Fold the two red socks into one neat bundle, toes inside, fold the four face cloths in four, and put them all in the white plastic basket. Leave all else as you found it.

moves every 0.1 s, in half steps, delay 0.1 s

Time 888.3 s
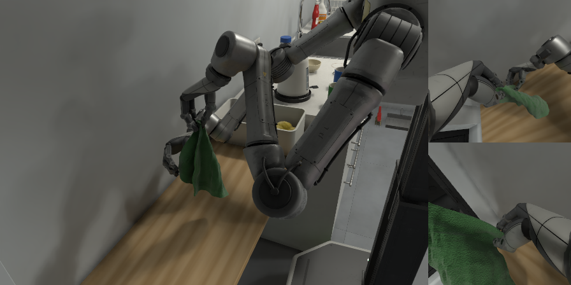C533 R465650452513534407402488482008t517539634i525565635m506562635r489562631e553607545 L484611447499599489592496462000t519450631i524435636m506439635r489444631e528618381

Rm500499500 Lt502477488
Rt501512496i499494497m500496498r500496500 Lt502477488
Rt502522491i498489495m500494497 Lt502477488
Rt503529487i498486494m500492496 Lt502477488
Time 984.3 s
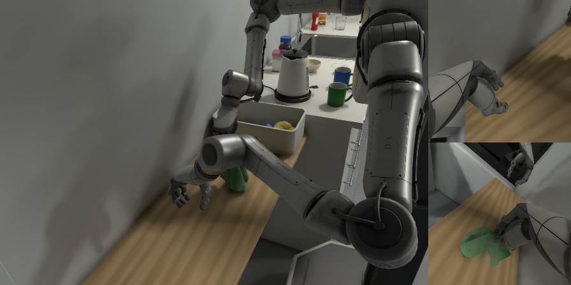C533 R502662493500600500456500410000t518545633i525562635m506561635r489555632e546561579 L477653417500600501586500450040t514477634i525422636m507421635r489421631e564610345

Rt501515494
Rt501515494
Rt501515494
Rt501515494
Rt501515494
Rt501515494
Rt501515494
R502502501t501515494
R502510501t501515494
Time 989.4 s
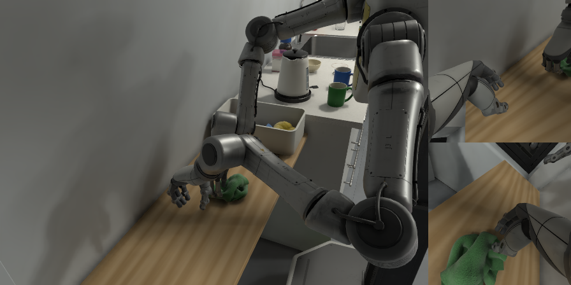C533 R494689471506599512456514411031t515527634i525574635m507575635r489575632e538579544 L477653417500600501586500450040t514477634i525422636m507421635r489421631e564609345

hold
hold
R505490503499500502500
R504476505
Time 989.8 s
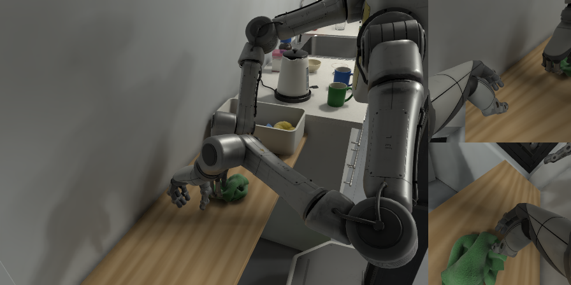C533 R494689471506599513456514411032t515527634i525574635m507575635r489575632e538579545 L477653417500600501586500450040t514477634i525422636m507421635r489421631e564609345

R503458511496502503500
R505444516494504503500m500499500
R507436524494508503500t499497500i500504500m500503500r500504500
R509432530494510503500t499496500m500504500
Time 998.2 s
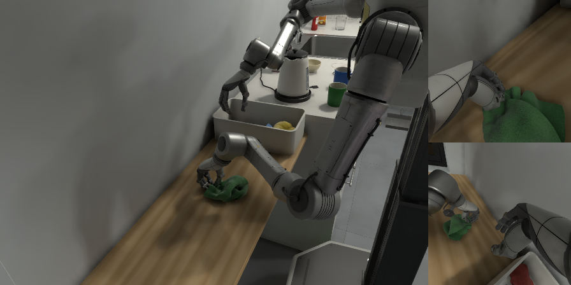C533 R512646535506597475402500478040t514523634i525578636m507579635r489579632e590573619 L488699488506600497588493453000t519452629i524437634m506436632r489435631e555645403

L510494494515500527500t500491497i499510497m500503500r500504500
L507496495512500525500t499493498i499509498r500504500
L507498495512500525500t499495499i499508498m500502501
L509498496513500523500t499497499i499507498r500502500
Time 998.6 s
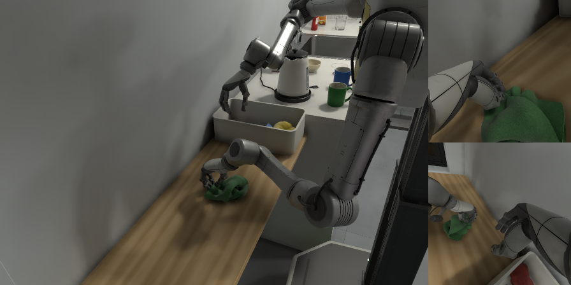C533 R512645535506597475402500478040t514523634i525578636m507579635r489579632e590573619 L488698487488599506587513453000t518453630i525438635m506438633r489439631e566647399

L509498496510500519500t499499501i499505499m500500501r500502500
L506498497507500513500t499502501i499504499r500502500
Lt499503502i500503500
L503500499504500502500t499504501r500502500
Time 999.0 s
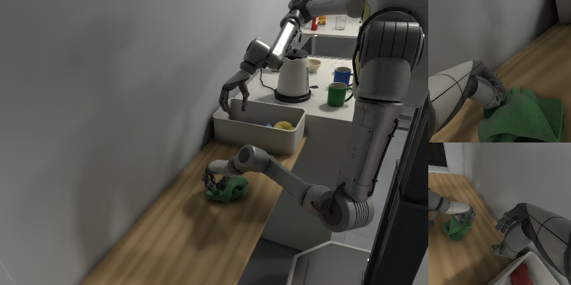C533 R512645535506597475402500478040t514523634i525578636m507579635r489579632e590573619 L489698487479597511586524454000t518455632i524439635m506438634r489441631e572649398

L501500498502500501500i500501500m501499501
Lt499503501r500502500
hold
L503498499t499503501
L501498498496500495500t499503501
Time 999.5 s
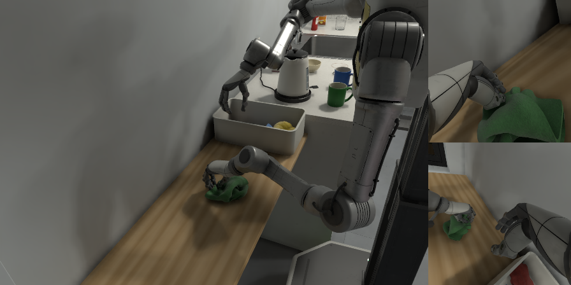C533 R512645535506597475402500478040t514523634i525578636m507579635r489579632e590573619 L489698487479597512585524454002t517457633i524440635m507437635r489443632e573649398

L498498499492500486500
L496500498487500477500t499503501
L496500498484500471500i500499500e431484505
L498502499484500471500
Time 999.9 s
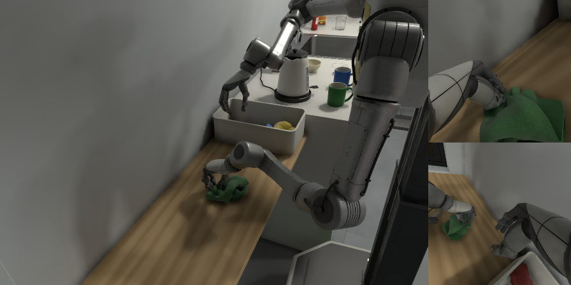C533 R512645535506597475402500478040t514523634i525578636m507579635r489579632e590573619 L489698487493600504588508453003t517458633i524440635m507437635r489443631e563647399

L498502499486500472500
L500500500489502478500
hold
hold
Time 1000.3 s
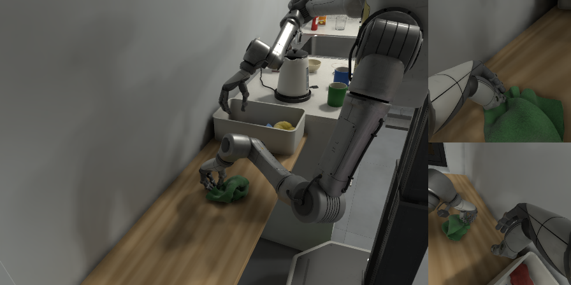C533 R512646535506597475402500478040t514523634i525578636m507579635r489579632e590573619 L489699487508600496587491452004t517458633i524439635m507437635r489443631e555645402

hold
Lt499500500i500502500m500501500
Lt501490497i499507498m499504499
Lt502479491i498513495m499507497
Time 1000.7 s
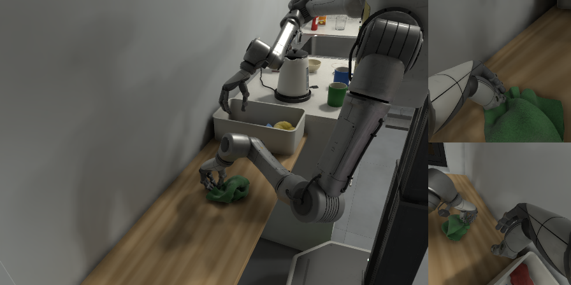C533 R512645535506597475402500478040t514523634i525578636m507579635r489579632e590573619 L489699486508600496587491452001t517457633i524441635m507438635r489443631e555645402

Lt503471486i497516492m499509496
Lt503473487i497516493r500501500
Lt502477489
Lt502478489
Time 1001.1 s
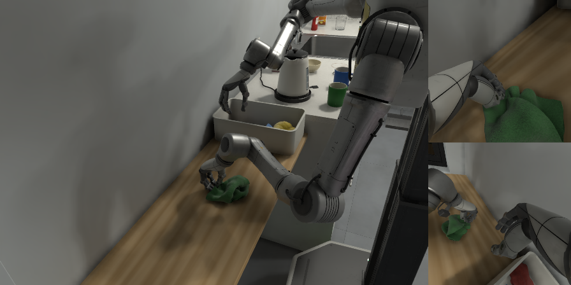C533 R512645535506597475402500478040t514523634i525578636m507579635r489579632e590573619 L489699487508600496587491452000t519450631i522442634m506440634r489444631e555645402

Lt502478488i499517492m500508496r500501500
Lt502477488
L501494498t502477488
L501486498t502477488
L501478498t502477488m501508497
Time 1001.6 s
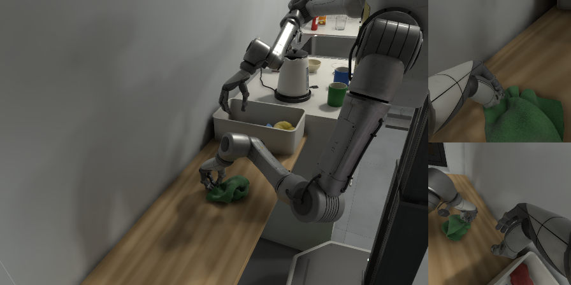C533 R512645535506597475402500478040t514523634i525578636m507579635r489579632e590573619 L489698486508600496587491452000t519450631i520441635m505441634r489445631e555644401

L501472498t502477488
L500466496t502477488
L498464495t502477488
L500476496t502477488
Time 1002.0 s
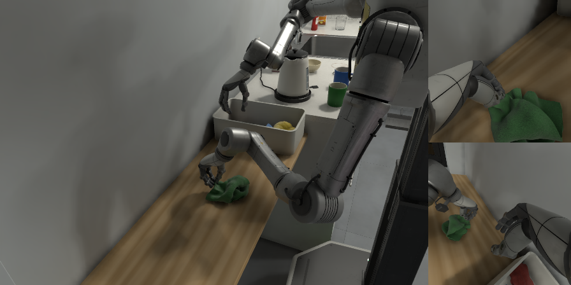C533 R512645535506597475402500478040t514523634i525578636m507579635r489579632e590573619 L489691486507600496587492452000t519450631i520441635m505441634r489445631e554644400

Lt502477488
Lt502477488
Lt502477488
L501498498t502477488
L499494497t502477488
L496488495t502477488
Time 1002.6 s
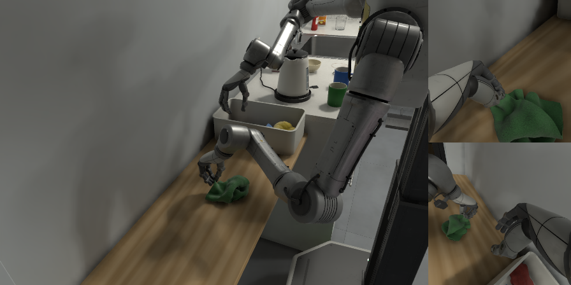C533 R512645535506597475402500478040t514523634i525578636m507579635r489579632e590573619 L489690486508600496587491452000t519450631i520441635m505441634r489445631e553643400

L492482493t502477488
L490476490501498503500t502477488
L486472488t502477488
L485468485t502477488
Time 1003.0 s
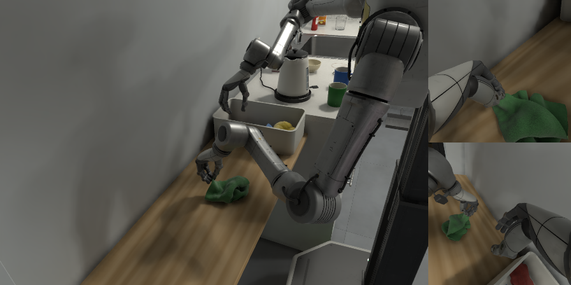C533 R512645535506597475402500478040t514523634i525578636m507579635r489579632e590573619 L486686484507600497588493453000t519450631i520441635m505441634r489445631e552643399

L487466486501500503500t502477488
L488468484t502477488
L489468483501500503500t502477488
L492468482t502477488e484486484
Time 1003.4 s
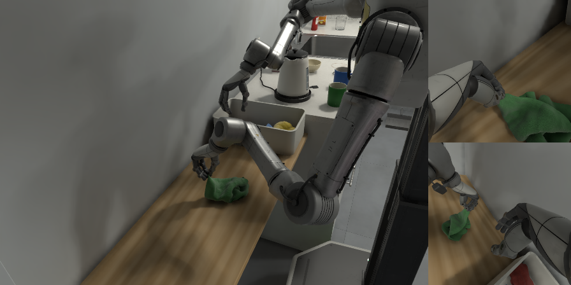C533 R512645535506597475402500478040t514523634i525578636m507579635r489579632e590573619 L483679481505600497588494453000t519450631i520441635m505441634r489445631e550641396

L494468483501500503500t502477488
L493468480t502477488
L494468481501500503500t502477488
L493470480t502477488
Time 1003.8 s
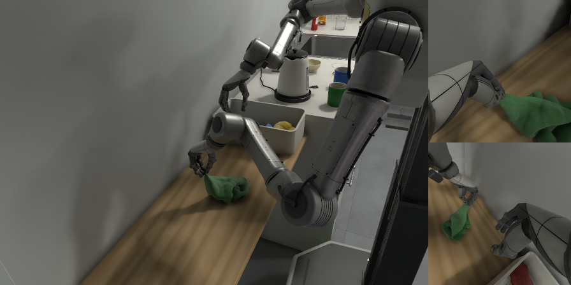C533 R512645535506597475402500478040t514523634i525578636m507579635r489579632e590573619 L481673477503600498588496453000t519450631i520441635m505441634r489445631e548638392

L493470480501500503500t502477488
L493468480t502477488
L494468478501500503500t502477488
L494470478t502477488
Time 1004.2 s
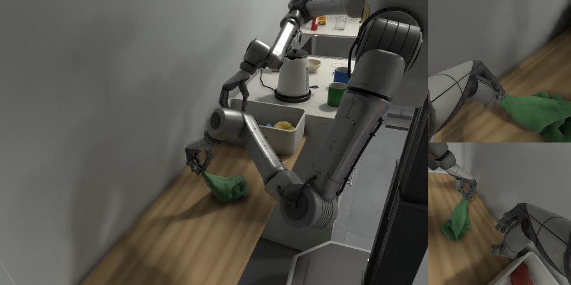C533 R512645535506597475402500478040t514523634i525578636m507579635r489579632e590573619 L479666473502600498588498453000t519450631i520441635m505441634r489445631e546636389

L496472482502500501500t502477488
L495474484502500501500t502477488
L496478486501500503500t502477488
L497486489t502477488
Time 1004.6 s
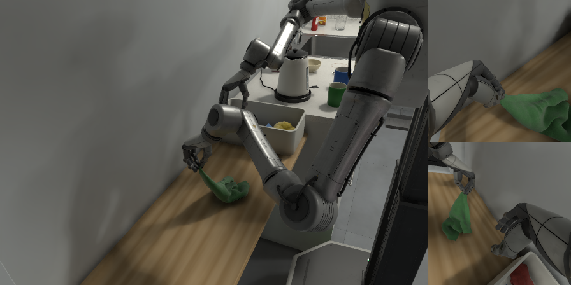C533 R512645535506597475402500478040t514523634i525578636m507579635r489579632e590573619 L478661470500600499588499453000t519450631i520441635m505441634r489445631e545635386

L499492493t502477488
Lt502477488
Lt502477488
Lt502477488
Lt502477488
Lt502477488
Lt502477488
Lt502477488
Lt502477488
R500498496497500501500 L502492496502500501500t502477488
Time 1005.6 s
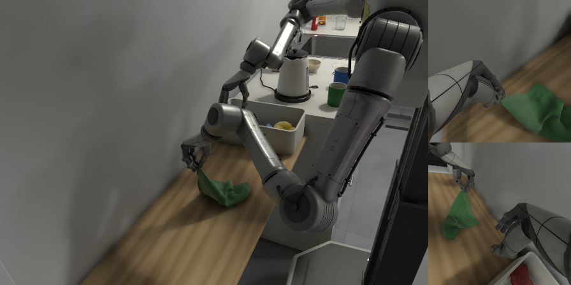C533 R512645535506597475402500478040t514523634i525578636m507579635r489579632e590573619 L478661469500600499588499453000t519450631i520441635m505441634r489445631e545634385

R498498492496502500500 L501484494t502477488
R496500486492504498500e491504495 L500476491502498501500t502477488
R494500483488504498500 L500468488t502477488
R490500476483504498500 L499462486501498503500t502477488
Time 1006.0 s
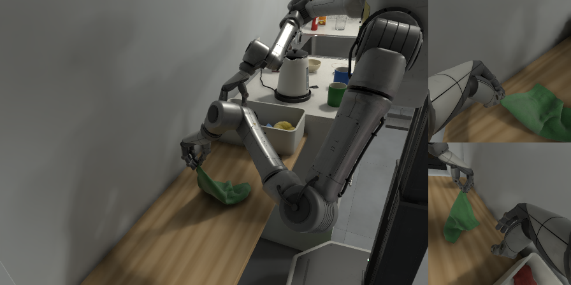C533 R511645533506595469402500480040t514523634i525578636m507579635r489579632e589575618 L477656467500600500589500454000t519450631i520441635m505441634r489445631e545633384

R489502474483504498500 L499458486503498504500t502477488
R489502474481504497500 L499458486t502477488
R489500474481506497500t500502500i500498500m500499500r500498500 L500458484501498503500t502477488
R489502471481506497500m500498500 L500458484501498503500t502477488
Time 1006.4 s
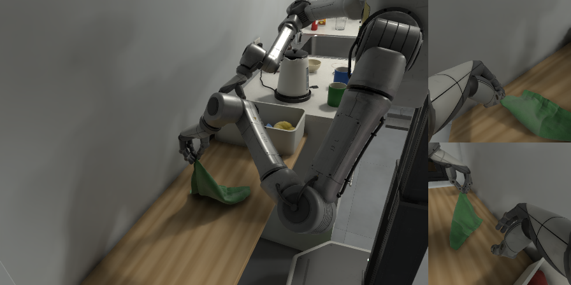C533 R508646527507590457401500483039t514523634i525578635m507579635r489578632e588579616 L476648464497600501589503455000t519450631i520441635m505441634r489445631e543631382

R489502471483506498500 L501458485501498503500t502477488
R486502472482506499500 L501458487503498504500t502477488e484484487
R487502470480506498500 L499458486t502477488e484482487
R486504472480506498500 L501458485501498503500t502477488
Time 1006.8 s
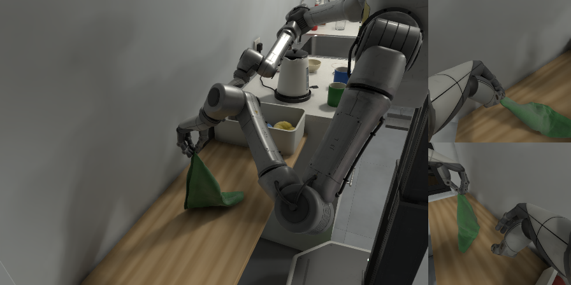C533 R504646520507583445401500487036t514525634i525576635m507577635r489577632e587586613 L476639461495600503590506456000t519450631i520441635m505441634r489445631e541628379

R487504470480506498500t500502500i500498500m500499500r500498500 L501458485501498503500t502477488
R487504470480506498500i500499500r500497500 L501460487501498503500t502477488
R488504468480506498500t501509498i500495499m500497499 L502460488501498503500t502477488
R487506470480506498500t500502500i500499500m500498500r500499500 L502458488501498503500t502477488
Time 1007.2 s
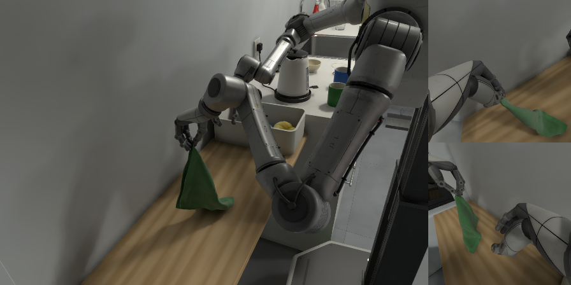C533 R501647513506575434400500491031t515528634i525574635m507576635r489574632e586594609 L476631458493600503590508457000t519450631i520441635m505441634r489445631e538625377

R486506467479506500500t500505499i500497500 L502458488501498503500t502477488
R484506466479506500500t499497501i500501501 L501460485501498503500t502477488
R487510465479508500500m500499500 L503460486503496504500t502477488
R485510465479508500500i500501500 L505460487t502477488
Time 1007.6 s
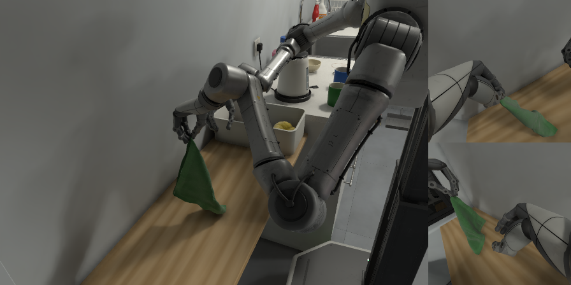C533 R497649506503564423400500496029t515529634i525573636m507574635r489574632e587603604 L475623456491599505591510459000t519450631i520441635m505441634r489445631e536623376

R485510465479508500500 L503460486501498503500t502477488
R484508464479506500500 L502460488501498503500t502477488
R484512464479506500500 L504460489501498503500t502477488
R484512466479508500500 L504464489501498503500t502477488
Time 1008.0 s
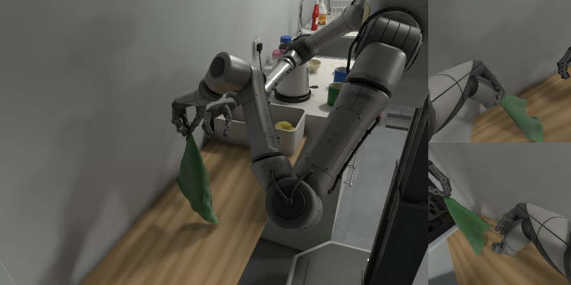C533 R493650499500553415400500499030t515528634i525573636m507574635r489574632e587611598 L476616453489599505591512461000t519450631i520441635m505441634r489445631e534620375

R487510470481508501500 L506468489501498503500t502477488
R490508476486506501500 L504472493501498503500t502477488
R494504483488504500500 L505478496t502477488
R497500489 L504488497t502477488
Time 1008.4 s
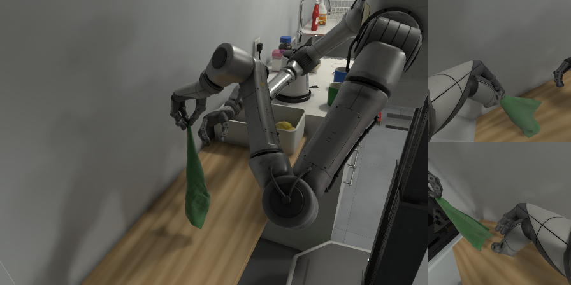C533 R490652492496542409400500504030t515528634i525573636m507574635r489574632e588621588 L476610451487599506591514462000t519450631i520441635m505441634r489445631e532617374

Lt502477488
Lt502477488
R504500502 Lt502477488
Lt502477488
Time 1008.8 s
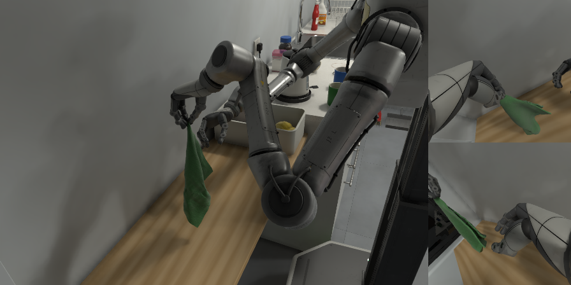C533 R490652492496541409400500504030t515528634i525573636m507574635r489574632e588622588 L476609451487599506591514462000t519450631i520441635m505441634r489445631e532617374

L504498502t502477488
L504498505t502477488
Lt502477488
Lt502477488
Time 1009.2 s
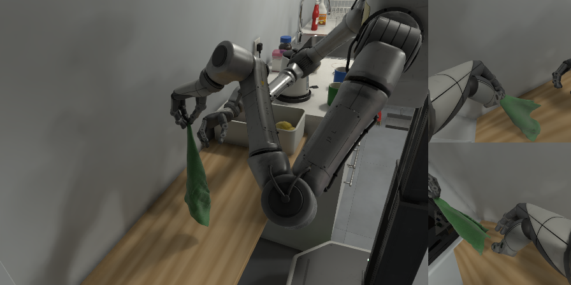C533 R490652492496541409400500504030t515528634i525573636m507574635r489574632e588622588 L476609451487599506591514462000t519450631i520441635m505441634r489445631e532617374

Lt502477488
Lt502477488
Lt502477488
L504498502t502477488
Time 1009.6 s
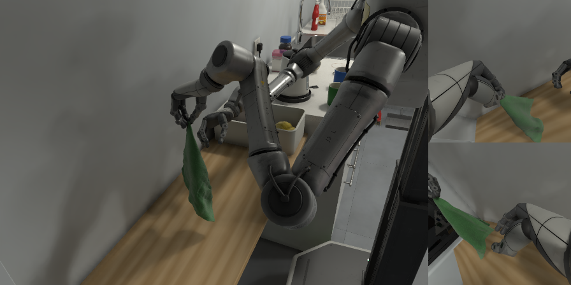C533 R490652492496541409400500504030t515528634i525573636m507574635r489574632e588622588 L476609451487599506591514462000t519450631i520441635m505441634r489445631e532617374

Lt502477488
Lt502477488
Lt502477488
Lt502477488
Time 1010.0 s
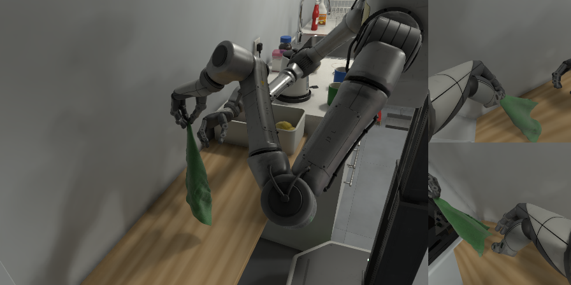C533 R490652492496541409400500504030t515528634i525573636m507574635r489574632e588622588 L476609451487599506591514462000t519450631i520441635m505441634r489445631e532617374

Lt502477488
Lt502477488
Lt502477488
Lt502477488
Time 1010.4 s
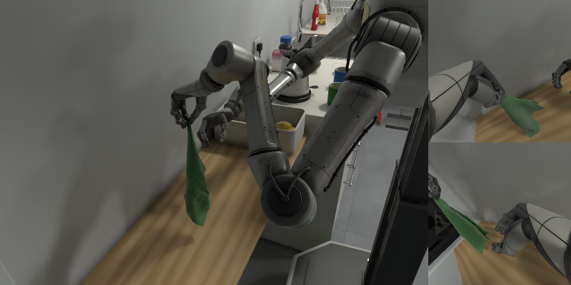C533 R490652492496541409400500504030t515528634i525573636m507574635r489574632e588622588 L476609451487599506591514462000t519450631i520441635m505441634r489445631e532617374

Lt502477488
Lt502477488
Lt502477488
Lt502477488
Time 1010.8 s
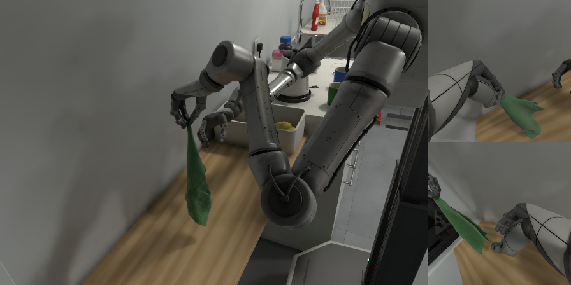C533 R490652492496541409400500504030t515528634i525573636m507574635r489574632e588622588 L476609451487599506591514462000t519450631i520441635m505441634r489445631e532617374

Lt502477488
Lt502477488
Lt502477488
Lt502477488
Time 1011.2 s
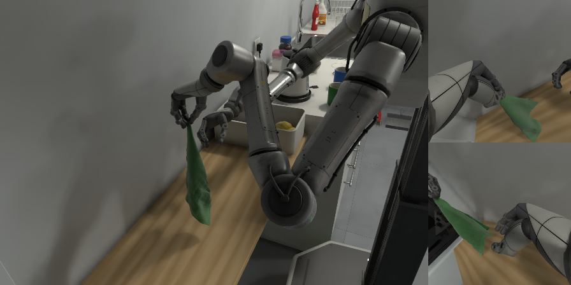C533 R490652492496541409400500504030t515528634i525573636m507574635r489574632e588622588 L476609451487599506591514462000t519450631i520441635m505441634r489445631e532617374

Lt502477488
Lt502477488
Lt502477488
Lt502477488
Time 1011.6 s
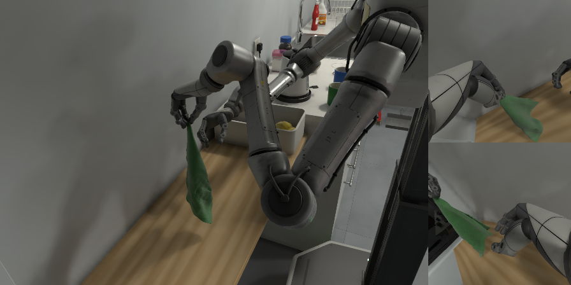C533 R490652492496541409400500504030t515528634i525573636m507574635r489574632e588622588 L476609451487599506591514462000t519450631i520441635m505441634r489445631e532617374

Lt502477488
Lt502477488
Lt502477488
Lt502477488
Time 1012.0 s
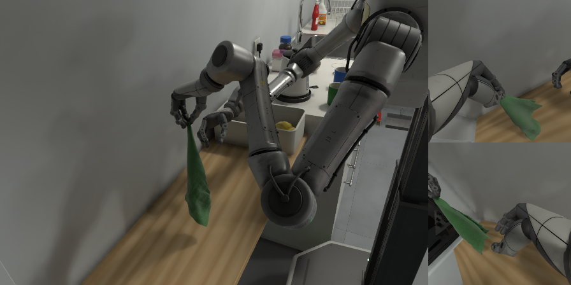C533 R490652492496541409400500504030t515528634i525573636m507574635r489574632e588622588 L476609451487599506591514462000t519450631i520441635m505441634r489445631e532617374

Lt502477488
Lt502477488
Lt502477488
Lt502477488
